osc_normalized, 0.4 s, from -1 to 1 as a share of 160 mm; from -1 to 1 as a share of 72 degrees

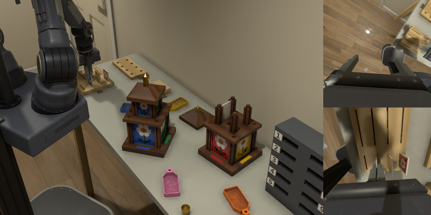R 387 26 63, 0 0 -100, 92 -39 0, 2. L 400 384 334, 0 0 -100, 0 -100 0, 110. Base. Camera -635 -1119 885, 67 49 -56, 57 -82 -4

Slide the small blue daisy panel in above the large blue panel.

[-0.001, -0.006, 0.108, 0.001, -0.001, -0.003, 1.00, 0.000, 0.000, 0.000, 0.000, 0.000, 0.000, -1.00, 0.000, 0.000, 0.000]
